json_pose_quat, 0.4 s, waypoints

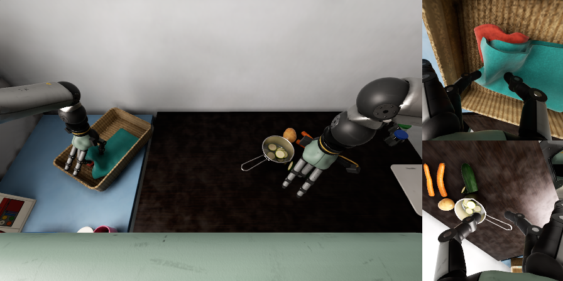R 382 -298 984, 10 1 -100, -83 56 -8, 42, tips 0 -31 145, 23 103 129, 0 29 147, -23 100 131. L 493 499 826, -21 12 -97, 85 -47 -24, 41, tips 0 30 145, 23 -103 129, 0 -29 147, -23 -102 130. Base. Head 0 57. Camera 125 0 1531, 54 0 -84, 0 -100 0
{"right": {"position": [0.382, -0.298, 0.984], "rotation": [0.045, -0.470, 0.881, -0.021], "gripper": 0.042, "thumb": [0.000, -0.031, 0.145], "index": [0.023, 0.103, 0.129], "middle": [0.000, 0.029, 0.147], "ring": [-0.023, 0.100, 0.131]}, "left": {"position": [0.493, 0.499, 0.826], "rotation": [0.106, -0.854, -0.505, 0.060], "gripper": 0.041, "thumb": [0.000, 0.030, 0.145], "index": [0.023, -0.103, 0.129], "middle": [0.000, -0.029, 0.147], "ring": [-0.023, -0.102, 0.130]}, "base": [0.000, 0.000, 0.000], "head": [0.000, 0.999]}

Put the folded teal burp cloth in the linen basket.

{"right": {"rotation": [0.046, -0.470, 0.881, -0.021], "index": [0.023, 0.102, 0.130], "middle": [0.000, 0.030, 0.147], "ring": [-0.023, 0.104, 0.128]}, "left": {"position": [0.491, 0.501, 0.826], "rotation": [0.092, -0.856, -0.507, 0.051], "gripper": 0.040, "index": [0.023, -0.102, 0.130], "middle": [0.000, -0.028, 0.146], "ring": [-0.023, -0.103, 0.129]}}
